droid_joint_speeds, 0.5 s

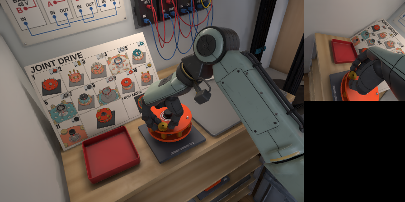R joints 1 0 123 25 -94 -35, 499 91 113, 0 0 -100, 74 68 0, 24, tips 16 34 147, 30 79 149, 6 75 149, -13 52 68. Torso joints 681. Base. Camera 155 265 504, 72 -31 -62, -48 -87 -11

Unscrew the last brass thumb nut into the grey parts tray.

[0.04, -0.07, 0.07, 0.02, -0.02, -0.03, 0.73, 0.004, 0.000, 0.002, 0.000, -0.003, 0.002, 0.004, 0.006, 0.002, 0.000, -0.004, 0.016, 0.000, 0.000, 0.000, 0.000]
